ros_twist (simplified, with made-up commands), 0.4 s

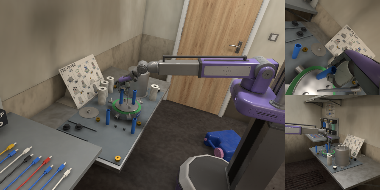R 847 86 885, 1 -4 -100, 100 1 1, 15, tips 15 32 122, 24 61 122, 8 63 123, -8 29 64, -17 31 56. Base. Camera 532 1252 1555, 13 -86 -49, -96 -22 14

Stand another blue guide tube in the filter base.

twist: {linear: {x: -0.001, y: 0.000, z: -0.025}, angular: {x: 0.00, y: 0.00, z: 0.00}}
gripper: {position: 0.000}
thumb: {thumb_x: 0.000, thumb_y: 0.000, thumb_z: 0.000}
index: {index_x: 0.000, index_y: 0.000, index_z: 0.000}
middle: {middle_x: 0.000, middle_y: 0.000, middle_z: 0.000}
ring: {ring_x: 0.000, ring_y: 0.000, ring_z: 0.000}
little: {little_x: 0.000, little_y: 0.000, little_z: 0.000}
cmd_vel: {linear: {x: 0.000, y: 0.000}, angular: {z: 0.000}}
